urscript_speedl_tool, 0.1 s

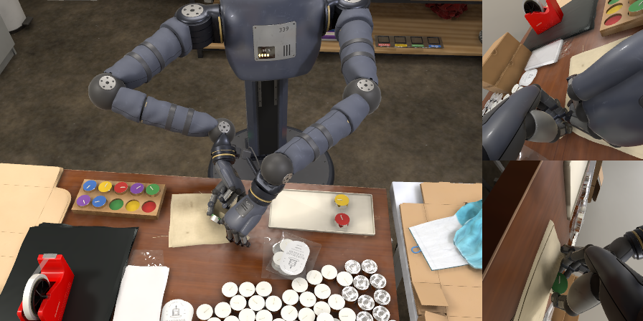R -112 1003 685, -52 51 -68, 80 0 -60, 31, tips 13 24 124, 24 71 125, 6 69 125, -10 43 57, -21 41 52. L -59 1015 636, 0 100 0, 83 0 56, 0, tips 15 -38 126, 22 -53 126, 4 -51 126, -12 -47 122, -28 -49 109. Base. Camera 1032, -4 76 65, 100 5 0

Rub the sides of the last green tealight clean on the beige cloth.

speedl(in_tool([0.000, -0.236, 0.000, 0.00, 0.00, 0.00]), a=5) # right
rq_move(214) # right
set_thumb([0.000, 0.000, 0.000]) # right
set_index([0.000, 0.000, 0.000]) # right
set_middle([0.000, -0.010, -0.001]) # right
set_ring([0.001, 0.000, -0.011]) # right
set_little([-0.005, 0.000, -0.015]) # right
speedl(in_tool([0.000, 0.000, 0.000, 0.00, 0.00, 0.00]), a=5) # left
rq_move(255) # left
set_thumb([0.000, 0.000, 0.000]) # left
set_index([0.000, 0.000, 0.000]) # left
set_middle([0.000, 0.000, 0.000]) # left
set_ring([0.000, 0.000, 0.000]) # left
set_little([0.000, 0.000, 0.000]) # left
set_base([0.000, 0.000, 0.00])
